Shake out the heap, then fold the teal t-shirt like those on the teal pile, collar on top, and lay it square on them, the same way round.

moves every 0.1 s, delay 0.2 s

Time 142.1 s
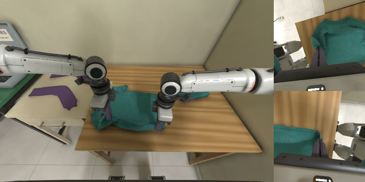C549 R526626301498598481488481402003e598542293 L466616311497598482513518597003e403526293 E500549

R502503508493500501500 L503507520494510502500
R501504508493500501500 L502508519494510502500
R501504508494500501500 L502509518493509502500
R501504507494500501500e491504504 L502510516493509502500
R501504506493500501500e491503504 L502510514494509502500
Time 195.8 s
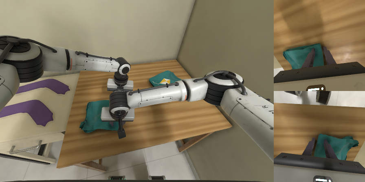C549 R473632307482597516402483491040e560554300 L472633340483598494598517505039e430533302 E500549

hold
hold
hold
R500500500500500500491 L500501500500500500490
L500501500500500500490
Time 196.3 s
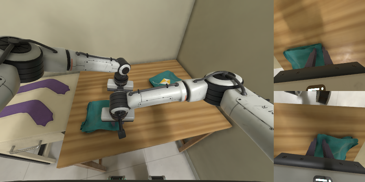C549 R473633307482597516402483491026e560555300 L472633340483598494598517505026e431533302 E500549

L500501500
hold
R501501501500500499491 L500501500499500500491
R501501500500500499491 L500501500499500500491
R500501500500500500495 L500502500500500500492
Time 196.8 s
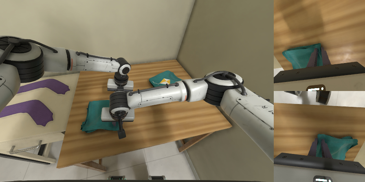C549 R473633307482597516402483491009e560555301 L472633340483598494598517505017e431533302 E500549

R500501500500500500495
R500501500500500500495 L500501500500500500495
L499502500500500500495
L499502500500500500495
hold
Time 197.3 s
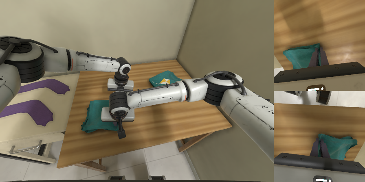C549 R473632307482597516402483491007e560554301 L472633340483598494598518505010e431533302 E500549

hold
hold
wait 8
R499497501 L498497499
R497492500501501499500 L497492499500500499500
R496487500501501498500e492490502 L496487500500500498500
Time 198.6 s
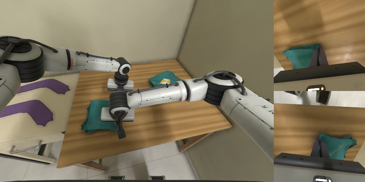C549 R473632307482597516402483492006e560554301 L472632340483598494598518505007e430532302 E500549

R495484499501501498500e492486503 L496483500500500498500
R495482499 L496481499500501498500
R495480499501501498500 L495480500
R495478500501501498500 L495478500500500498500
R495477499501501498500 L495477500501500498500e488484495
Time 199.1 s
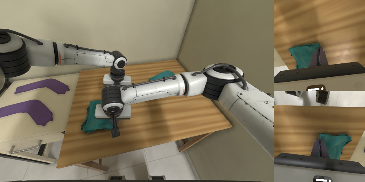C549 R471623306485597518401486493006e555548302 L469623340486599495599514504007e424527301 E500549

R495475500501501498500 L495475500501500498500e488482494
R496474500501501497500 L496474500500500497500e488484494
R498473500501501497500 L496472500500500497500
R499471500501500497500 L497471501501500497500
R500468501502499497500 L499468501501499497500
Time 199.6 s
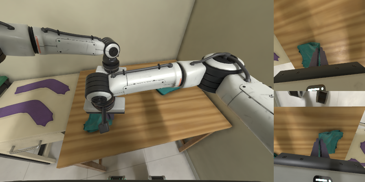C549 R469609306490597520401491495006e550540302 L467609340491600496599509505007e417519298 E500549

R500466502502499496500 L499466501501499496500
R500465502502499495500 L499464501501499495500e489484491
R500464501502499495500 L498464502501498496500
R501465502502499496500 L499465502501498496500
R501468503502498496500 L499468502501498495500
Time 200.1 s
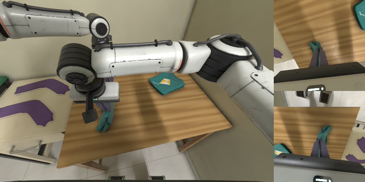C549 R469590307497597523400499493006e545529301 L466590341499600499600501507007e411511293 E500549

R500473504502497495500 L499473503502497495500
R500477505503495495500e492481495 L497477505502495496500e492491492
R502480509503492495500e497482496 L495481509502492496500e494492493
R504482515503489495500e501481496 L493482514503489495500
R505484520502488495500e504480496 L492485517503488495500
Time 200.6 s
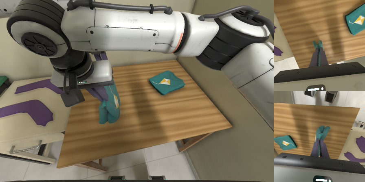C549 R469576310503596528401508485006e541519299 L465576343507600503598492516007e406506289 E500549

R505486524502488495500e505485497 L491486520503488496500
R505488526503488496500e505491498 L490488521503488496500
R505490527503488496500 L489489522503488496500
R504491525503489496500 L489491521503489496500
R503493524503489496500 L490494519504489496500
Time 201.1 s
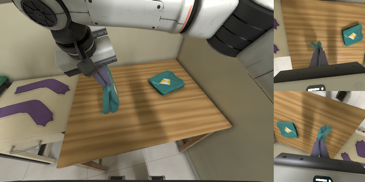C549 R472568322505594533408517464006e543512297 L460568354514598510592483537007e404505287 E500549

R502495523503489496500 L491496517504489497500
R501496522503489497500 L491496516503489497500
R501496521503490497500 L491496516503489497500
R501496521503490497500 L491496515503490498500e499497498
R500497520503490498500 L491497513503491498500
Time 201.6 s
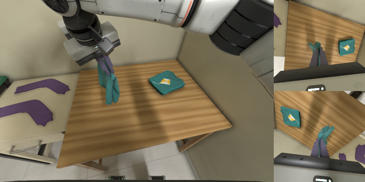C549 R473565335504592538419525447006e544512297 L454565363517597519581475553007e402506287 E500549

R500497519503491498500 L492497513503491498500
R499498518502492498500 L492498512503491498500
R499498517502492498500 L493499511503492498500
R499498515502493498500 L493499510502493499500
R500499514502494498500 L494499509502493499500
